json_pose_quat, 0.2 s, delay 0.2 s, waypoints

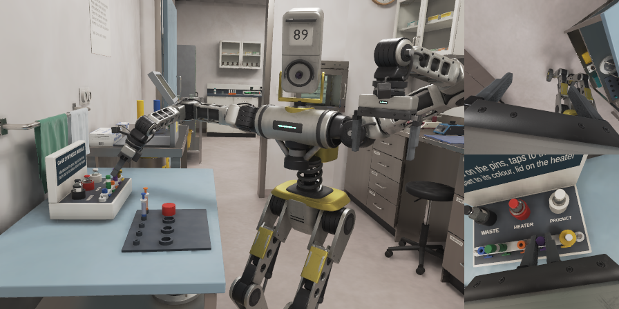R 471 -500 911, 42 -35 -84, -65 -76 0, 15. L 324 397 1118, 0 0 -100, 0 -100 0, 110. Base. Camera 1135 681 1268, -72 -66 -21, -68 74 3
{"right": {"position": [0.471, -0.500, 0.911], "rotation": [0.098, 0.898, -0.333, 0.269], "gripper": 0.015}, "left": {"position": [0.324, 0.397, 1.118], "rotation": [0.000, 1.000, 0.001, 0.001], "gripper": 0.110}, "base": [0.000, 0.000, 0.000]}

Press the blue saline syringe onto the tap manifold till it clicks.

{"right": {"position": [0.471, -0.500, 0.909], "rotation": [0.099, 0.900, -0.333, 0.263], "gripper": 0.030}, "left": {"position": [0.324, 0.397, 1.119]}}
